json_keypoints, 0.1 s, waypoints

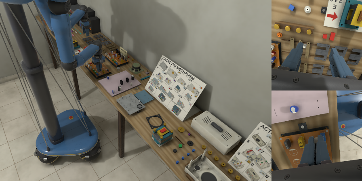R 347 -65 66, 0 0 -100, -100 -1 0, 8. L 446 369 180, 0 0 -100, 0 100 0, 60. Base. Camera -253 -1360 1068, 46 60 -65, 82 -58 4
{"right": {"points": [346.2, -64.4, 186.2, 360.3, -64.6, 66.3, 332.7, -65.0, 66.2]}, "left": {"points": [446.2, 369.3, 300.5, 445.9, 409.1, 180.5, 445.7, 329.5, 180.4]}, "base": [0.0, 0.0, 0.000]}

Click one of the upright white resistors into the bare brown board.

{"right": {"points": [356.6, 32.6, 185.2, 366.8, 32.8, 65.2, 346.8, 32.5, 65.2]}, "left": {"points": [445.6, 368.8, 300.2, 445.5, 408.6, 180.2, 444.8, 329.0, 180.2]}, "base": [0.0, -0.3, 0.000]}
